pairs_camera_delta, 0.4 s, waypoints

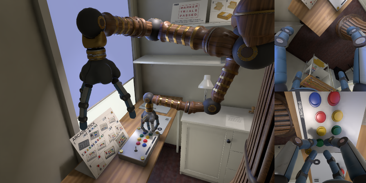R 103 306 1260, 7 92 39, -26 -36 89, 35, tips 0 -27 179, 27 0 179, 0 28 179, -28 0 179. L -113 60 575, 7 92 39, 46 -38 80, 195, tips 0 110 179, 110 0 179, 0 -110 179, -110 0 179. Base. Camera 1722, -7 -92 -39

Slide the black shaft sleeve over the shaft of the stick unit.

R: position x=-5 y=-72 z=+136 rotation rx=+0.0 ry=-2.5 rz=-1.0 grip=-4 thumb thumb_x=+0 thumb_y=+2 thumb_z=+0 index index_x=-2 index_y=+0 index_z=+0 middle middle_x=+0 middle_y=-3 middle_z=+0 ring ring_x=+3 ring_y=+0 ring_z=+0 | L: position x=+0 y=+0 z=+1 rotation rx=+0.0 ry=+0.0 rz=+0.1 | base forward=+0 left=+0 turn_left=+0.0
